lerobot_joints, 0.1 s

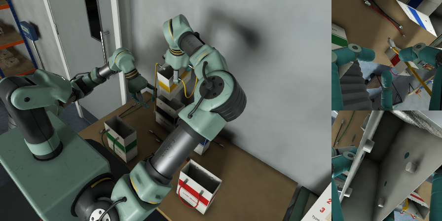R joints 134 15 -107 83 -89 83 -47, 562 1 1341, 42 21 -88, 2 -98 -22, 67, tips 0 -49 147, 34 20 146, -28 22 145. L joints 67 34 -40 109 -137 125 4, 500 110 1140, 12 -48 -87, 93 -24 27, 39, tips 0 28 132, 24 -14 132, -23 -14 133. Torso joints 452. Base. Camera -44 -408 1801, 59 44 -68, 64 -76 6
{"right_j1.pos": 133.9, "right_j2.pos": 14.9, "right_j3.pos": -107.4, "right_j4.pos": 82.9, "right_j5.pos": -88.9, "right_j6.pos": 82.6, "right_j7.pos": -47.3, "right_grip.pos": 47, "right_thumb_x.pos": 0.0, "right_thumb_y.pos": -49.3, "right_thumb_z.pos": 146.7, "right_index_x.pos": 34.0, "right_index_y.pos": 19.8, "right_index_z.pos": 145.7, "right_middle_x.pos": -28.1, "right_middle_y.pos": 21.8, "right_middle_z.pos": 144.6, "left_j1.pos": 66.6, "left_j2.pos": 33.5, "left_j3.pos": -39.9, "left_j4.pos": 108.6, "left_j5.pos": -137.4, "left_j6.pos": 124.8, "left_j7.pos": 3.7, "left_grip.pos": 28, "left_thumb_x.pos": 0.0, "left_thumb_y.pos": 28.2, "left_thumb_z.pos": 132.3, "left_index_x.pos": 23.8, "left_index_y.pos": -14.1, "left_index_z.pos": 132.3, "left_middle_x.pos": -23.5, "left_middle_y.pos": -13.6, "left_middle_z.pos": 132.5, "t1.pos": 452.4, "forward.pos": 0.0, "left.pos": 0.0, "turn_left.pos": 0.0}

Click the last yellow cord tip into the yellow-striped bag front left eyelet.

{"right_j1.pos": 133.9, "right_j2.pos": 14.9, "right_j3.pos": -107.3, "right_j4.pos": 82.9, "right_j5.pos": -88.8, "right_j6.pos": 82.6, "right_j7.pos": -47.3, "right_grip.pos": 37, "right_thumb_x.pos": 0.0, "right_thumb_y.pos": -37.3, "right_thumb_z.pos": 145.2, "right_index_x.pos": 30.5, "right_index_y.pos": 10.6, "right_index_z.pos": 144.6, "right_middle_x.pos": -25.9, "right_middle_y.pos": 16.9, "right_middle_z.pos": 144.1, "left_j1.pos": 65.1, "left_j2.pos": 32.9, "left_j3.pos": -39.9, "left_j4.pos": 110.2, "left_j5.pos": -139.5, "left_j6.pos": 123.1, "left_j7.pos": 5.6, "left_grip.pos": 24, "left_thumb_x.pos": 0.0, "left_thumb_y.pos": 25.7, "left_thumb_z.pos": 132.3, "left_index_x.pos": 20.3, "left_index_y.pos": -11.5, "left_index_z.pos": 132.3, "left_middle_x.pos": -19.4, "left_middle_y.pos": -11.6, "left_middle_z.pos": 132.5, "t1.pos": 452.4, "forward.pos": 0.0, "left.pos": 0.0, "turn_left.pos": 0.0}
